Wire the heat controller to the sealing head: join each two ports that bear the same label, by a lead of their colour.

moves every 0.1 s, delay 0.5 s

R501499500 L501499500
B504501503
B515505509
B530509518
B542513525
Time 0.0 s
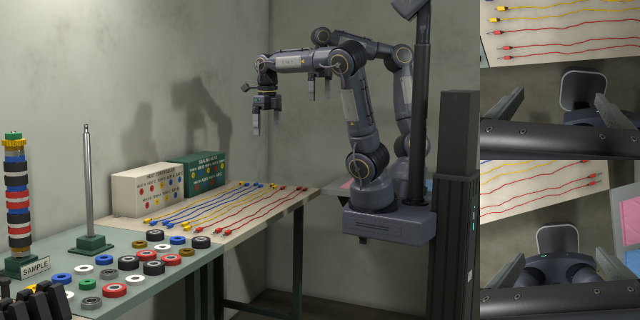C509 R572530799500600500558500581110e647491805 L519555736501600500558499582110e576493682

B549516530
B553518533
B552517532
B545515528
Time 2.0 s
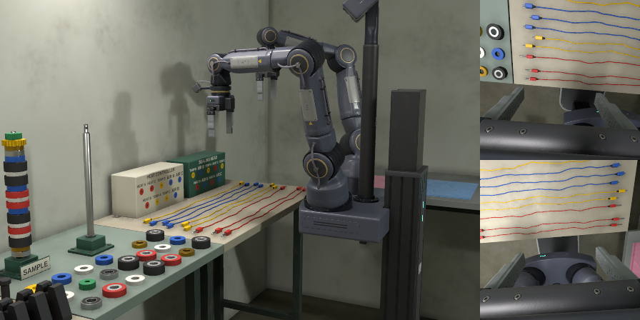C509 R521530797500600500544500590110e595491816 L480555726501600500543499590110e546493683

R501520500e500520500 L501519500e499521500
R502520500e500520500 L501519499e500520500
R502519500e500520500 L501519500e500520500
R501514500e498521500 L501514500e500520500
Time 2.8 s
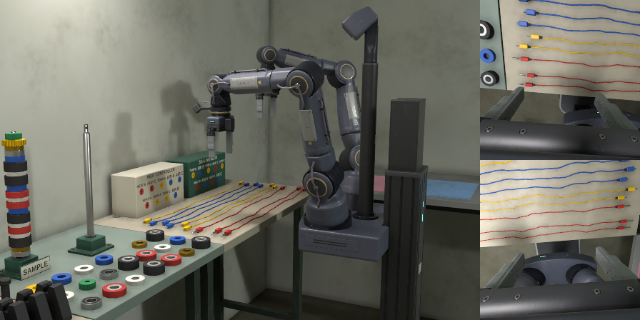C509 R521549797500600500544500590110e595508816 L480574726501600500543499590110e545510683

hold
R499506510501504501460 L495503500500496502460
R496513520502510503460 L488508500501491503460
R493520530503515505460 L480512501502485505460
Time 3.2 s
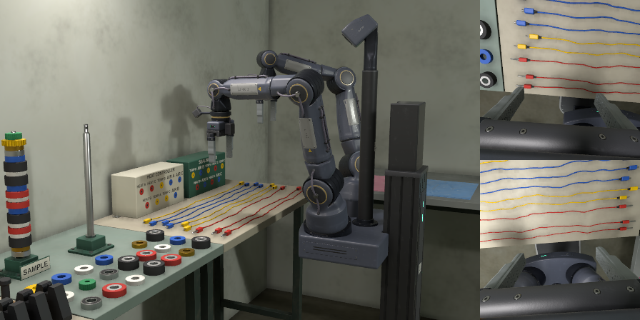C509 R521550797500600500544500590110e595512816 L480576726500600500543499590110e546514683

R491525537503518505500 L475515500502482506500
R491528541504519505460 L473516500501481507460
R491529543505520506460 L472517500501480508460
R491528542506521506460 L472516500501479508460
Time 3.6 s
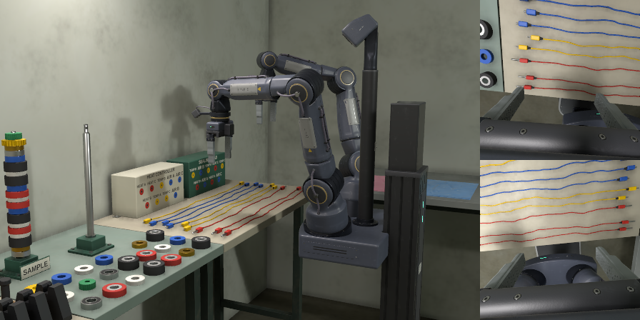C509 R520553801499600501550500587110e596512816 L478578726498600501538500593110e544514683

R490529543506521505460 L471517500501479508461
R489529542506520504460 L471516500500480508500
R490528542507521503474 L472516500499480508500
R490528541507521503500 L473516500498480507500
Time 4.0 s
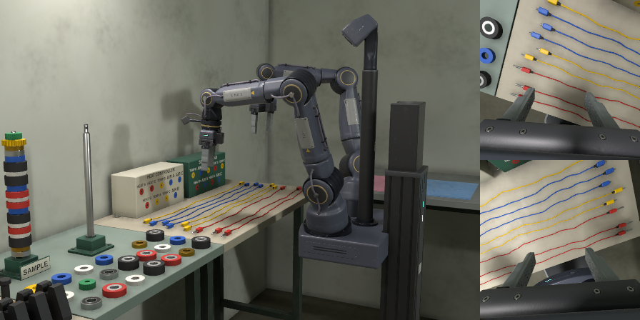C509 R516565818492599508572500569070e598512819 L466585726488599501510500600063e539514686

R490529542507520503500 L472516500498479507500
R490529543508521502500 L471517501497479508500
R490528543508521502500 L471517500497479507500
R490528542507520502500 L472516500497480507500
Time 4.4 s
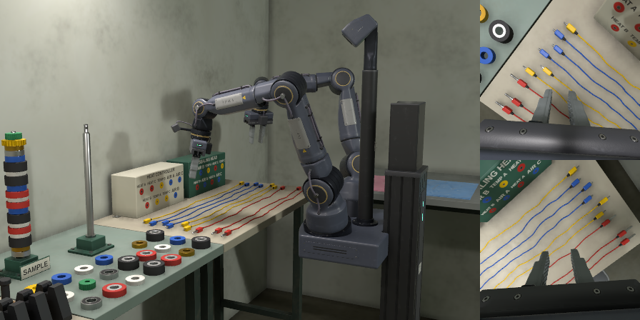C509 R510578837491597521591500542021e594513820 L452592726478597495478500597024e532516691

R490528541507520501500 L473516500496480507500
R490528542508520500500 L472516500495479506500
R490528541508520499500 L472516500495480505500
R491528539507519499500 L474517500495481505500
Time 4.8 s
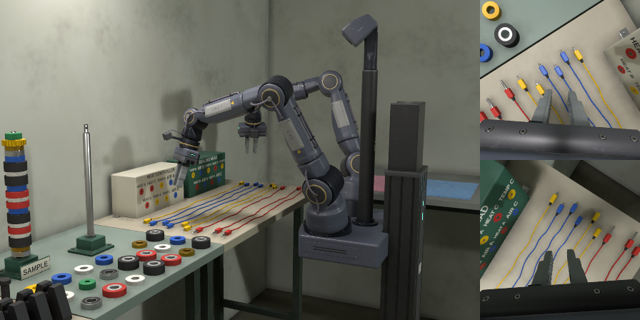C509 R505591856497594533599500511021e582516821 L439600726472594482448500585024e522520701

R491527535506517499500 L476518499495483504500
R494527526504514499500 L482520499496486503500
R496527517503510499500 L488523499498490502500
R498523510502506500500 L493521499499493501500
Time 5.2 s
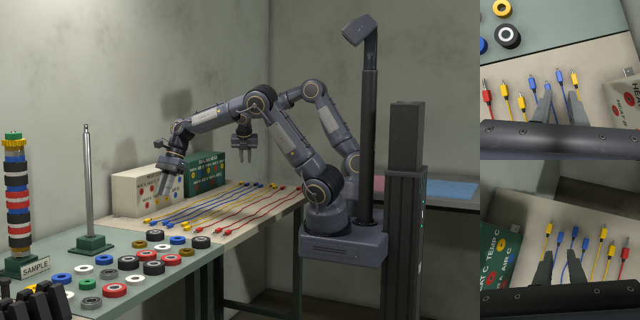C509 R500604875509590543598500480021e564526822 L427608726472590467424500565024e510528714

R500516504501504500500 L497516500
R501508501 L500508500500499500500
hold
hold
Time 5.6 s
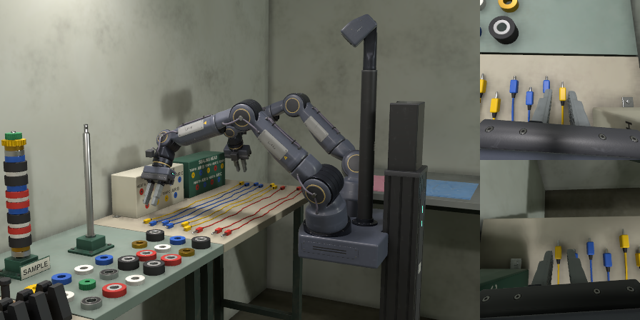C509 R497617887521587545591500459021e551539826 L418617725477587456412500547024e501540723

L501500500
hold
hold
hold
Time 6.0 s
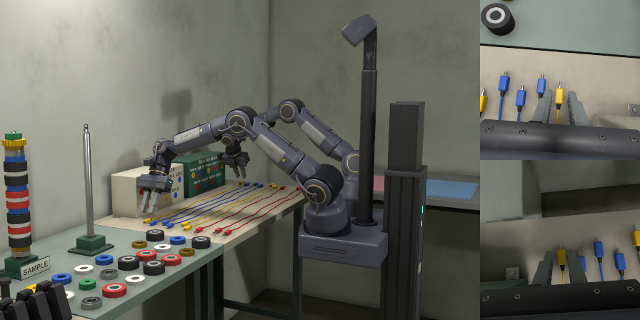C509 R497622888522586545590500456021e548542827 L417622725478586455410500544024e498543725

R502499499 L502498500
hold
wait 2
R501507499499501500500 L500507499501499501500
R501515498 L500515499
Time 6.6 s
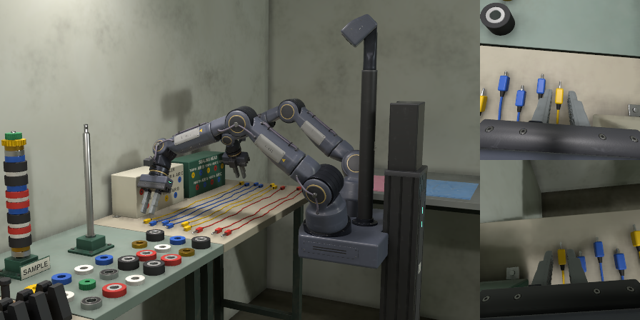C509 R497622888522586545590500456021e548542826 L417622725478587455410501544024e498543725

R500517499500501501500 L500517499
R501513500500501501500 L501513499
R502507499 L501506499
hold
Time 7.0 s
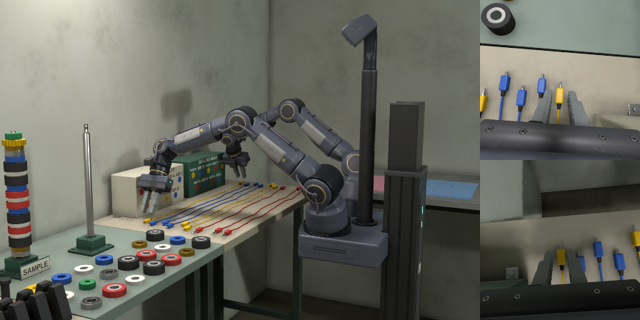C509 R497623887523587545590500455021e548542827 L417623725478587455410500544024e498543725

L501499500
R500499500500500500479 L501499500500500500476
hold
hold
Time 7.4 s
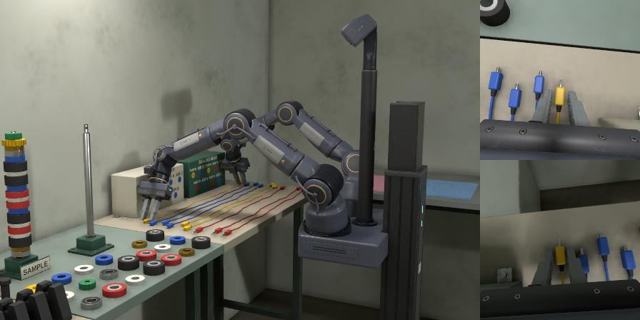C509 R497629887523587544589500454021e546544827 L417629725478587455410499543024e497545726

hold
hold
hold
hold
hold
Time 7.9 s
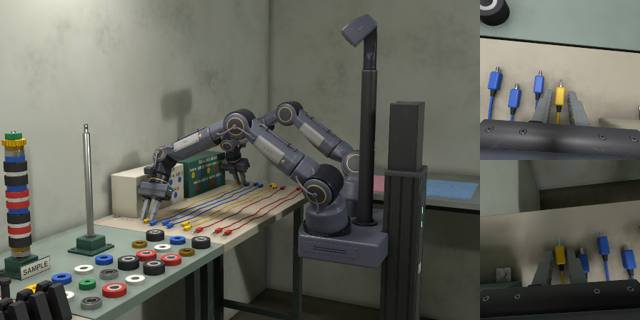C509 R497629887523587544589500454021e546544827 L417629725478587455410500543022e497545726

R501488498500495500500 L502489501500504500500
R500478495500490500500 L503479502500510500500
R498474487500483501500 L507476506500518500500
R496477479500476500500 L511482511500524500500
R494481473500472500500 L515489516500528500500
R492486468500470500500 L518495520500530500500
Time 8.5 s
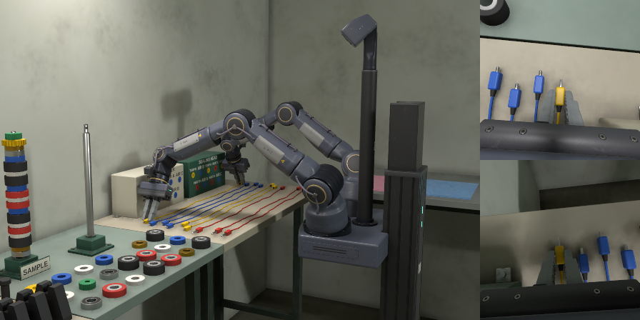C509 R497628887523587544589500455013e547543827 L417628725478587455410500544013e498544725

R489488467500470500500 L518498522500530500500
R488488468500471500500 L517498524500529500500
R486488467500471500500 L515499525500529500500
R485488469500472501500 L514499525500528500500
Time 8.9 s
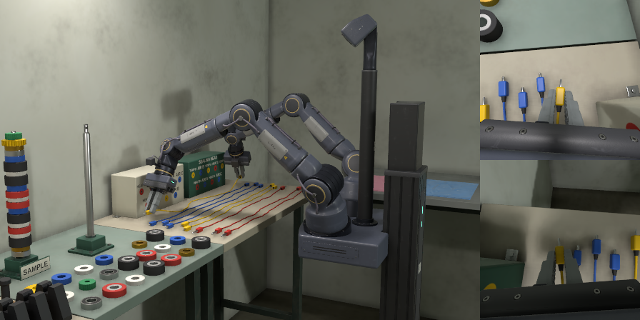C509 R495617879506587549599500489013e557531822 L421620730464587466431500572013e506533720

R483488469499470501500 L513499526500529500500
R483488471499471500500 L511498526501529500500
R483488472500472500500 L510498525501528500500
R484490474500474500500 L508498523500526500500
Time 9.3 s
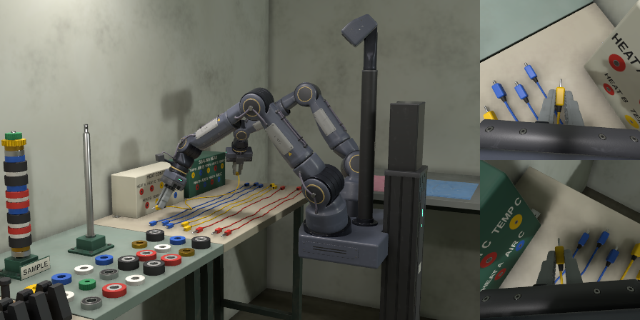C509 R491613866486587548596500528013e566524820 L427619739453586482464500593013e512526714

R485493481500478500500 L505500520500523500500
R485496488500482500500 L500502517500519500500
R486501495500486501500 L495505513500514500500
R488505501500491501500 L492506509500509500500
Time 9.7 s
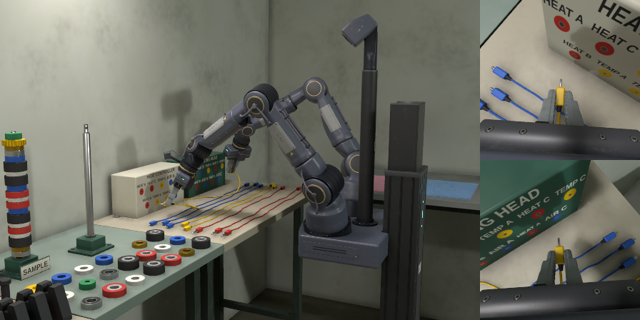C509 R483608853467587537575501567013e572521823 L432619750450586504507499600013e514525707

R494504502500495500500 L495504504
L499501501500501500500
R501499499
L501499499
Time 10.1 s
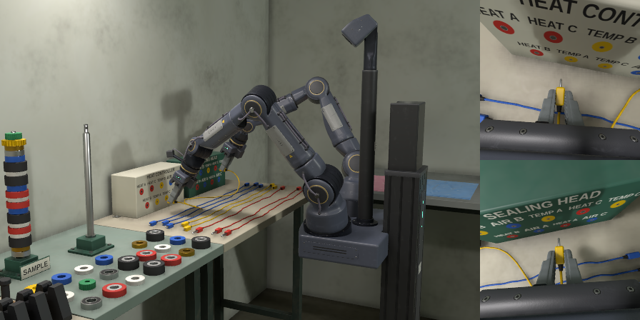C509 R476605845457587525550500587013e572523827 L433620759454586520539500592013e509528703

R500499500 L500499500
R497500502e496504505 L496499502
R493500504 L492500504500501501500e492507501
R491500506 L490500505e490509501
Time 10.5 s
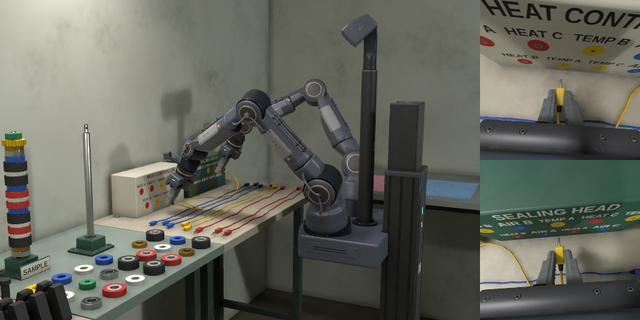C509 R473607846455587522544500590013e571524828 L431621761455587522544500590013e508530703

R491500505 L490500505
R491500505 L490499505500500500500
R491499505 L491499505
R491499505 L491499505
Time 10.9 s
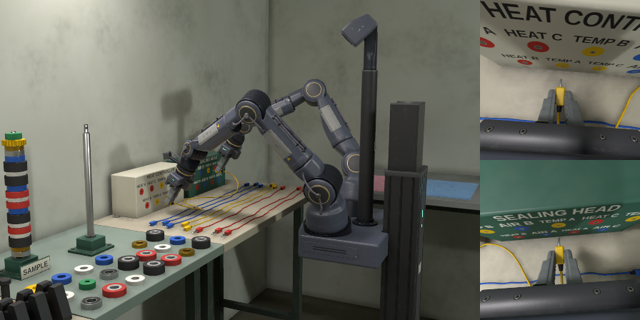C509 R472607846455587522544500590013e570525830 L429621761455587522544500590013e506531703

R489500506 L488500506
R489500506 L488499506
R487500507 L486499507
L489500505
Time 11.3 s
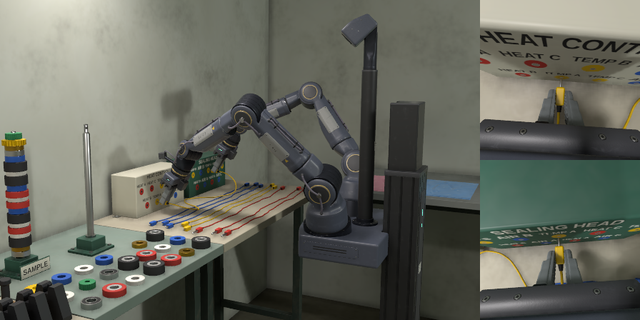C509 R468607849455587522545500590013e566528830 L425622763455587522545500589013e503534704

L489500505
R490500505
hold
R491500505 L490500504
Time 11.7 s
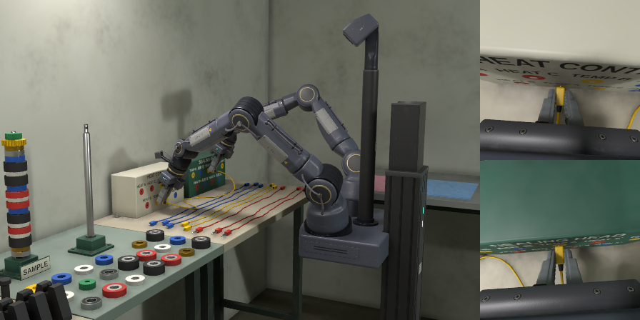C509 R465607850457588521545500589013e563530831 L422621765457588522544500590013e500537706

R496500502 L496499502
R501499499 L501499499
R502499499 L502499499
R502499499
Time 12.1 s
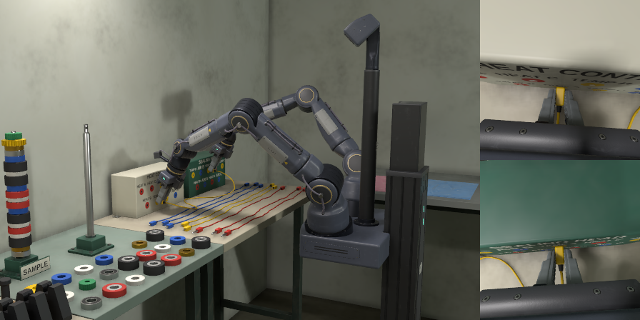C509 R465607850457588521545500589013e563531831 L422621765457588521544500590013e500537706

R501499500501500501500
hold
hold
hold
